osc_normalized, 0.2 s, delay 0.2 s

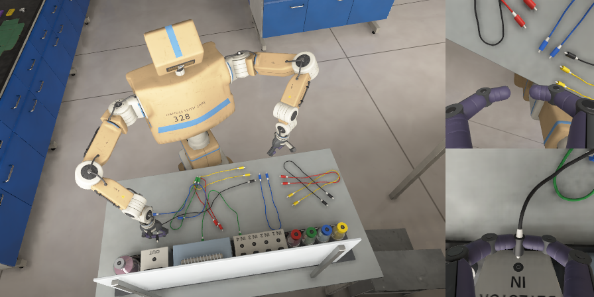R 413 -384 53, 12 -4 -99, 33 94 0, 6, tips 0 -12 129, 0 10 129. L 337 293 172, -13 -3 -99, 24 -97 0, 21, tips 0 19 130, 0 -19 131. Base. Camera 929 -175 1312, -53 18 -83, 44 89 -9

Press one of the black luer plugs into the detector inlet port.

[0.007, -0.003, -0.004, 0.000, 0.000, 0.000, 1.00, 0.000, 0.000, 0.000, 0.000, 0.000, 0.000, 0.000, 0.000, 0.000, 0.000, 0.000, 0.000, 0.66, 0.000, 0.000, 0.000, 0.000, 0.000, 0.000, 0.000, 0.000, 0.000]
